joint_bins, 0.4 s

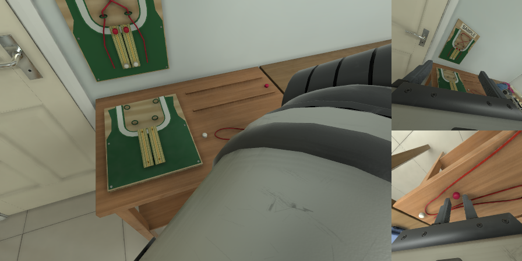R joints -42 6 58 121 35 -81 8, 101 -523 826, 18 -23 -96, 78 63 -1, 28. L joints 5 39 -6 138 -104 43 0, 399 93 1147, 55 -83 -7, -78 -54 32, 110. Torso joints 476. Base. Head -52 52. Camera 87 -59 1342, 38 -48 -79, -78 -62 0

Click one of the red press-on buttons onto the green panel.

129 127 125 123 125 133 126 66 128 128 128 128 128 128 128 255 128 128 128 128 128 128
